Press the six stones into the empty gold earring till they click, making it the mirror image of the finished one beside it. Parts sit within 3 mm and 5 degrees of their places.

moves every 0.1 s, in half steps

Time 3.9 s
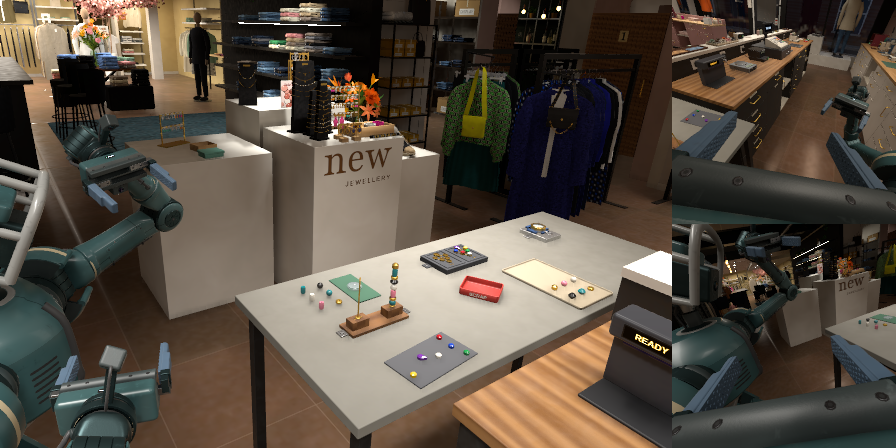C521 R423612400473507596596499527110e416679339 L412575467575530441435513425110e389612549

hold
R500496500 L500496500
R500488500e500488500 L500488500e500488500
R500474500e498474501 L500476500e500474500
R500462500e498462501 L500462500e501462502
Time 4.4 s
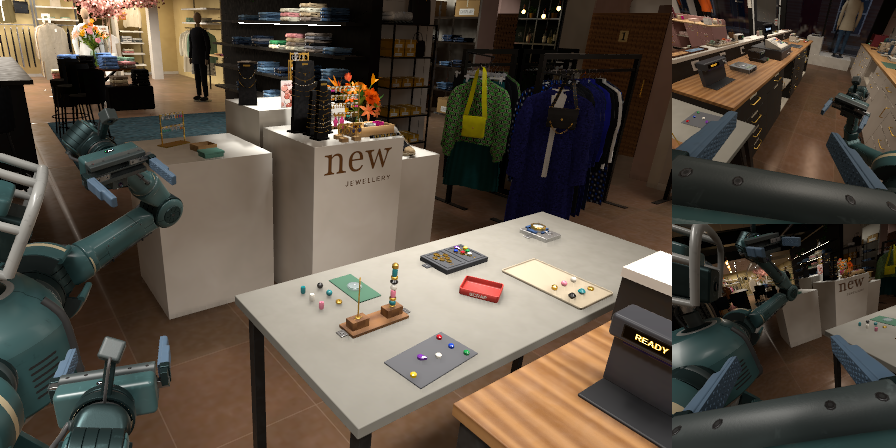C521 R423608400473507596596499527110e416676339 L412571467575530441435513425110e390609549

R500454500e502454499 L500452500e500454500
R500448500e506448498 L500446500e501448496
R500448500e506448498 L500448500e501450497
R500452500e502454499 L500454500e500454500
R500456500e500458500 L500458500e498458501
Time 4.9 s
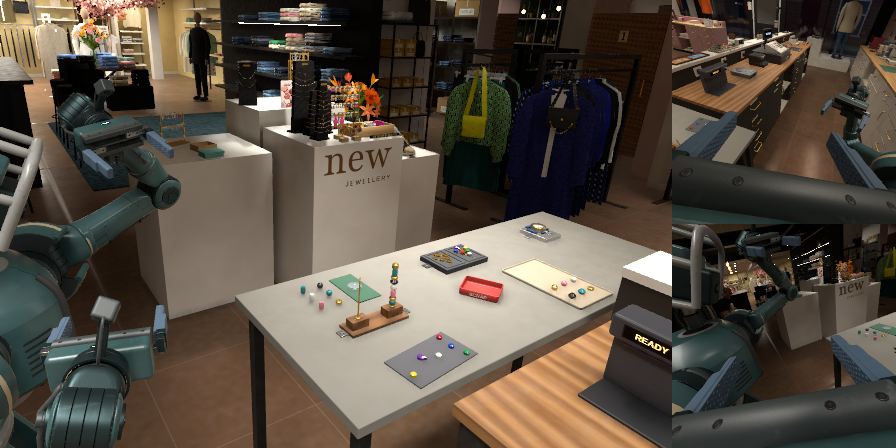C521 R423595400473507596596499527110e417663339 L412558467575530441435513425110e390596549

R500458500e500458500 L500458500e500458500
R500460500e498460501 L500460500e500460500
R500460500e498460501 L500460500e500460500
R500460500e498460501 L500458500e500458500
R500456500e500456500 L500454500e500456500
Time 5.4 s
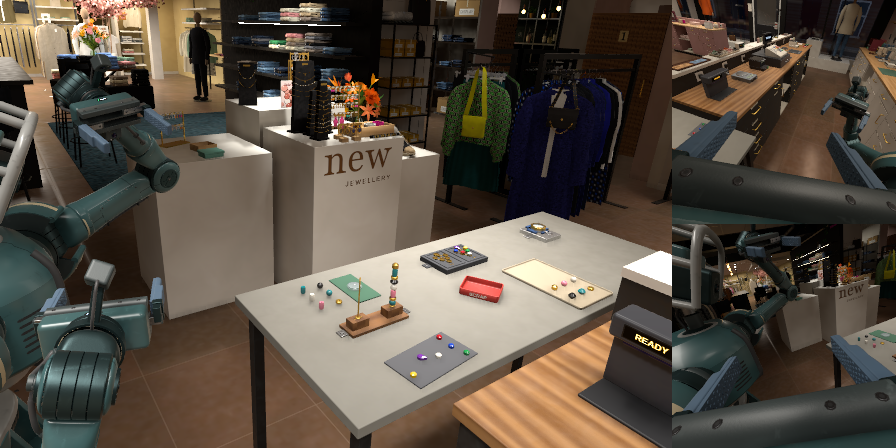C521 R423584400473507596596499527110e417653339 L412547467575530441435513425110e390585549

R500456500e500456500 L500456500e500456500
R500458500e500458500 L500458500e500458500
R500460500e500460500 L500460500e500460500
R500460500e500460500 L500460500e500460500
R500464500e496464501 L500466500e499464503
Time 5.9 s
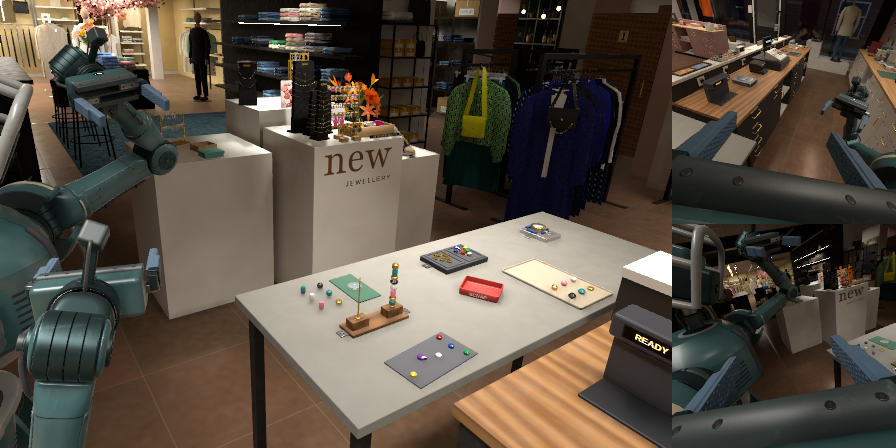C521 R423573400473507596596499527110e417641339 L412536467575530441435513425110e390574548

R500476500e490474503 L500476500e499472504
R500488500 L500488500
hold
R500500500
hold
hold
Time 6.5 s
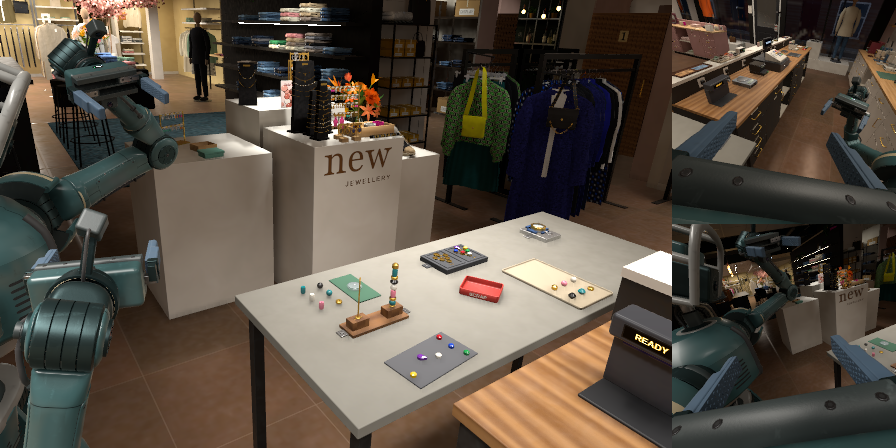C521 R423571400473507596596499527110e416638339 L412534467575530441435513425110e390571549

hold
B500502500
B501504500
B502506500
B502508500
B502510499
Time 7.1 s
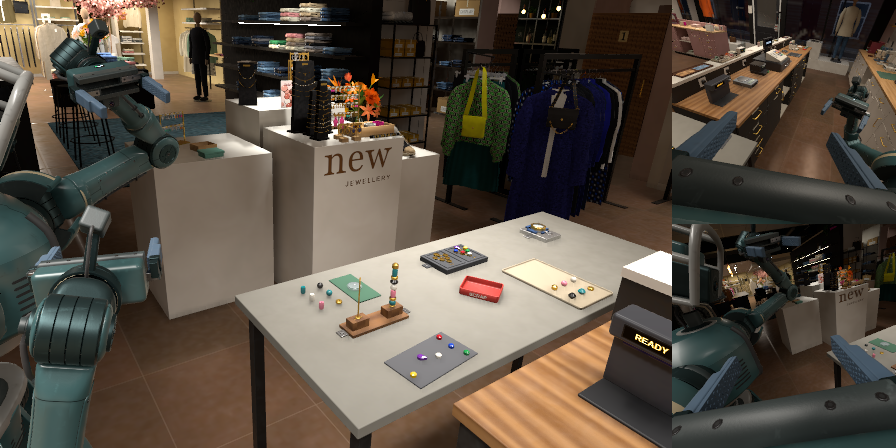C521 R423571402473507596596499527110e416638341 L412534469575530441435513425110e390571551

B503512499
B504514499
B504516499
B505518499
B505520499
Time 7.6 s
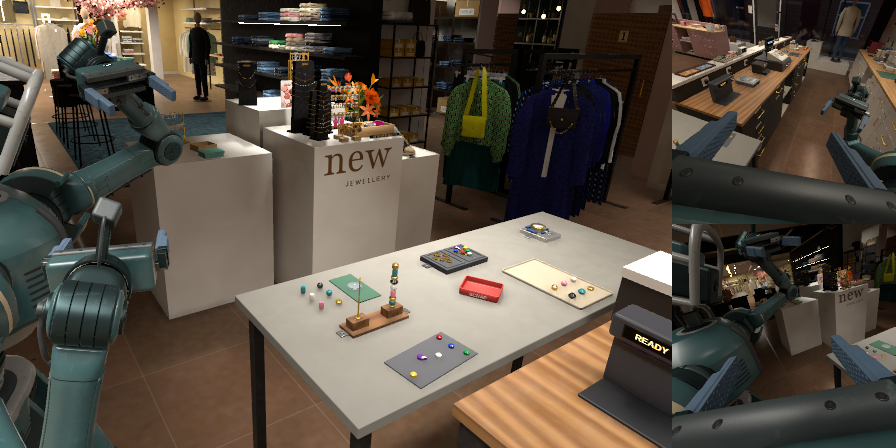C521 R423571409473507596596499527110e416638349 L413534476574530440435513425110e390571559

B506522499
B506524499
B506525499
B507527499
B507529499
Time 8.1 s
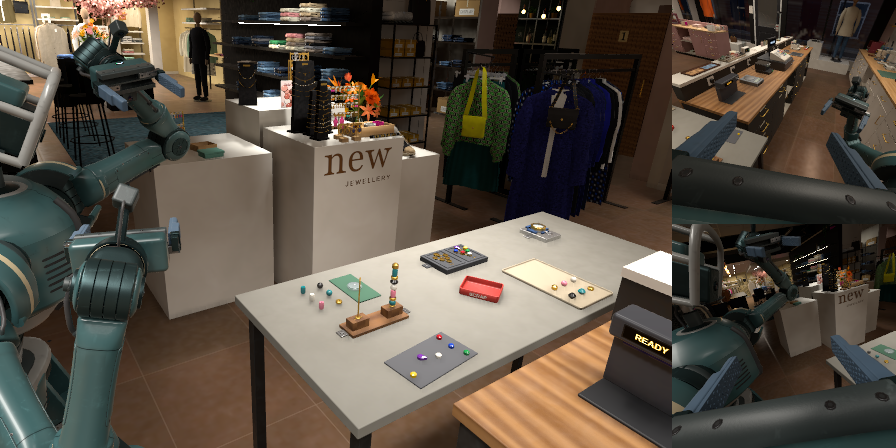C521 R423571422474507596596499526110e417638362 L413534489574530440435513425110e391571572

B508530499
B508531498
B509533498
L500500500 B509535498
B509536499
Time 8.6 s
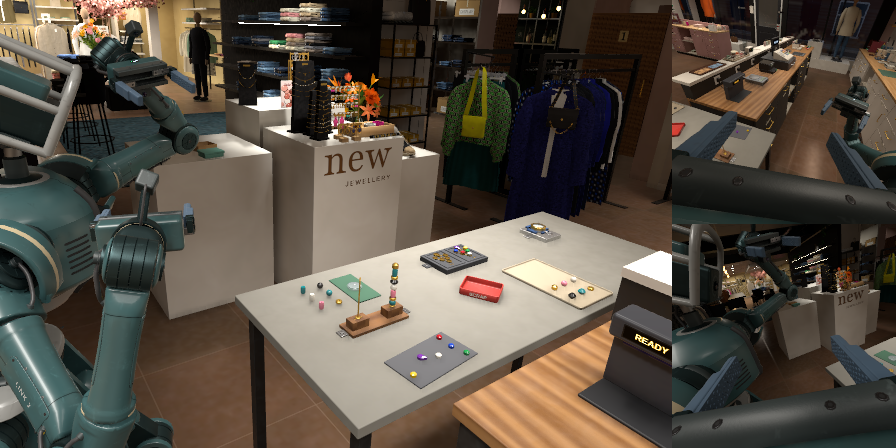C521 R424571439474507596597499526110e417638379 L414534506574530440434513426110e393571589

B509536499
B509537498
B510538498
B510539498
B510540498
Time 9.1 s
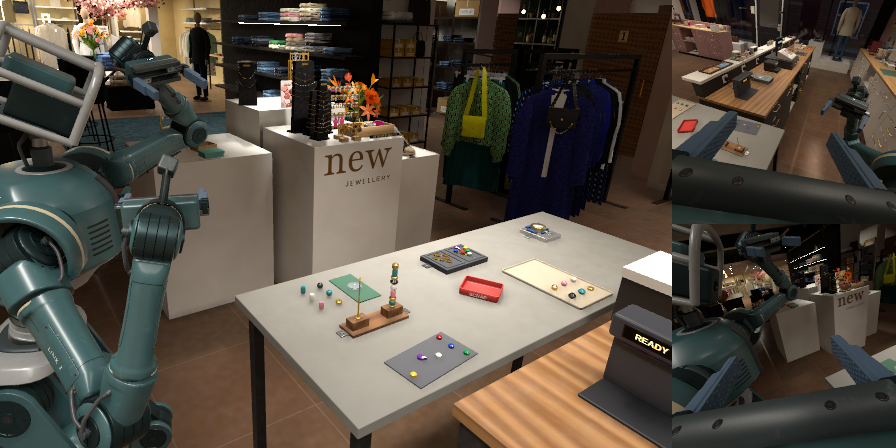C521 R425570457475507597597499525110e418638399 L416534524574530439434513426110e395571609

B510541498
B511541498
B511541498
B511542498
B511542498
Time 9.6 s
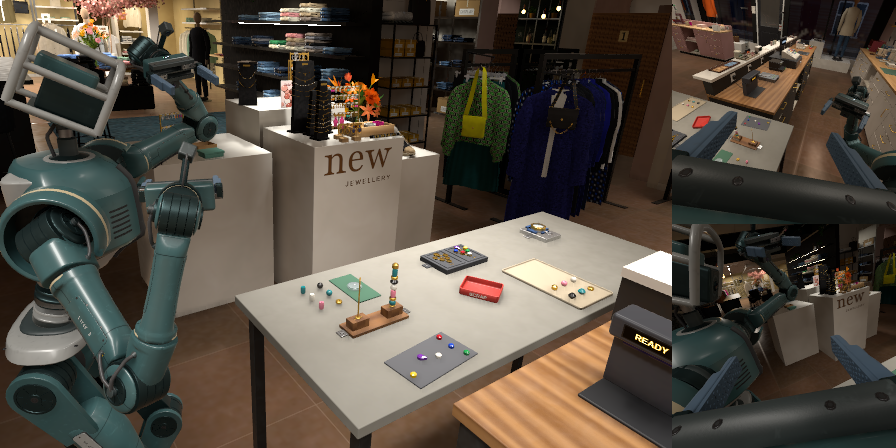C521 R426571481476507597597499524110e418638421 L418534548573530439433513427110e397571631

B511542498
B511542498
B510542498
B510542498
B511542498
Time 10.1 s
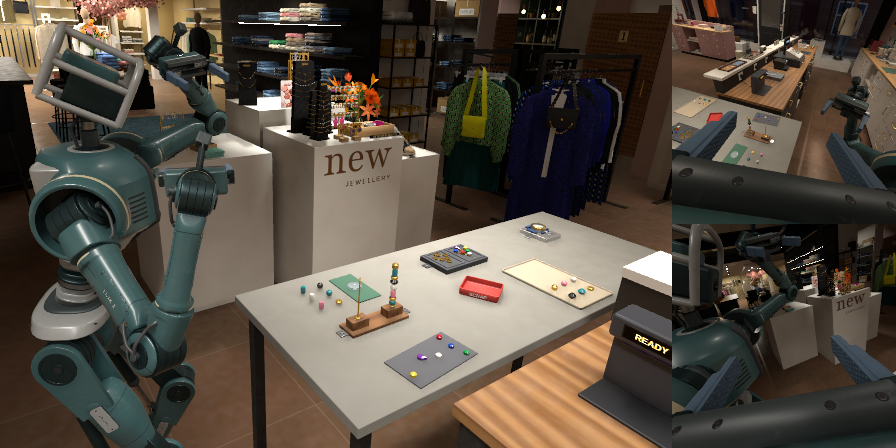C521 R428570503476507597597499524110e419638443 L419534571573530438433513427110e400571654

B511541498
B510540499
B510540499
B510539498
B510538498
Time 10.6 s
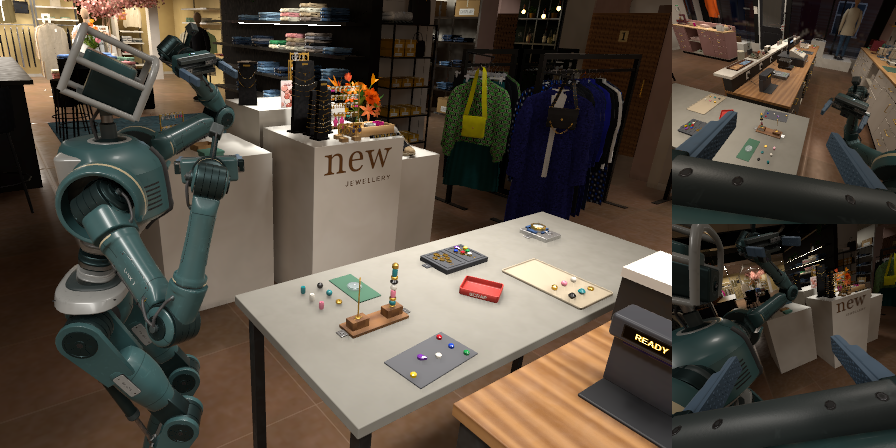C521 R429570523477507597597499523110e420638464 L421534590572530438432513428110e402571675

B510537498
B509536498
B509535498
B508534499
B508533499
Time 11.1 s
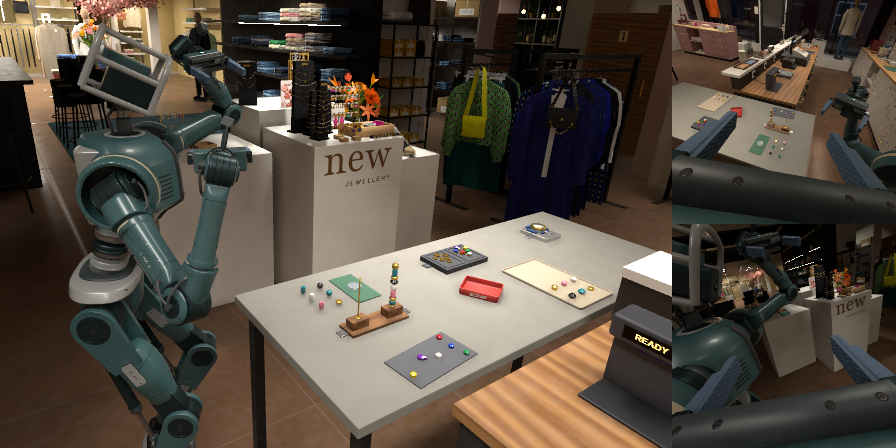C521 R431570544478507597597499523110e422638483 L423534611572530437432513428110e405571694

B508531499
B508530498
B507528498
B507526499
B507525499
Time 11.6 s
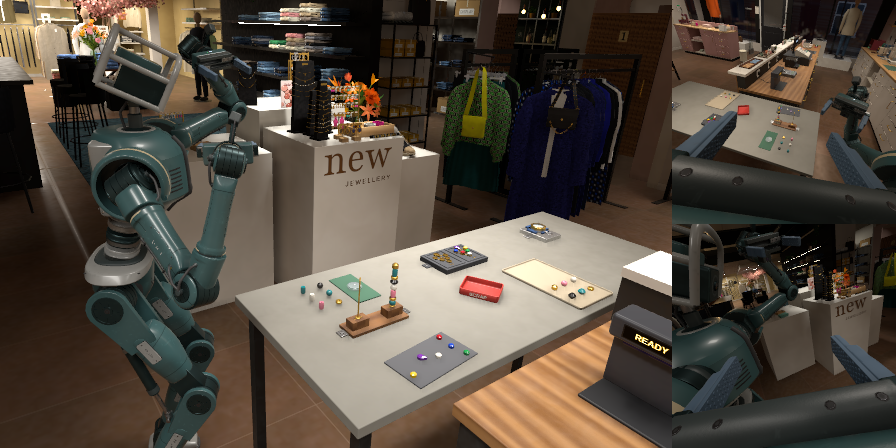C521 R432570559478507597598499522110e422638499 L425534627572530437431513428110e407571710

B506523499
B505521499
B505519499
B505518499
B504516499
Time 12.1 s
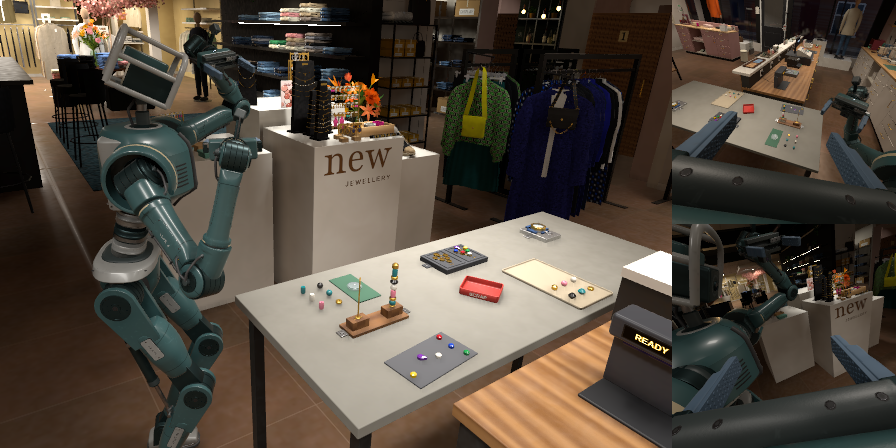C521 R433570569478507597598499522110e423638510 L426534637571530437431513429110e408571721

B503514500
B503511500
B502509500
B502507499
B501505499
